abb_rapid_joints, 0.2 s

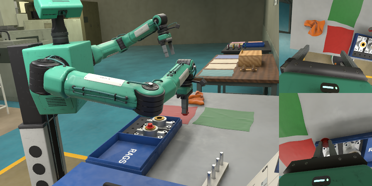R joints 77 14 -78 84 78 -98 90, 610 9 109, -2 -1 -100, -37 -93 1, 20. L joints 100 69 -75 105 -85 98 -162, 562 404 330, 24 -9 -97, -33 -94 0, 110. Torso joints 679. Base. Camera 508 -1120 526, -9 96 -27, 99 8 -7
T_ROB_R: MoveAbsJ [77.5,13.7,-78.2,84.2,77.6,-97.9,90.0], vmax, fine, tool0;
T_ROB_R: g_MoveTo 20.4;
T_ROB_L: MoveAbsJ [99.7,69.1,-74.9,105.1,-84.6,98.1,-162.3], vmax, fine, tool0;
T_ROB_L: g_MoveTo 110.0;
Set_torso [678.8];
Set_base [0.0,0.0,0.0];

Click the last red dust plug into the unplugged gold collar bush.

T_ROB_R: MoveAbsJ [76.6,14.1,-78.1,89.1,77.5,-98.7,94.4], vmax, fine, tool0;
T_ROB_R: g_MoveTo 7.7;
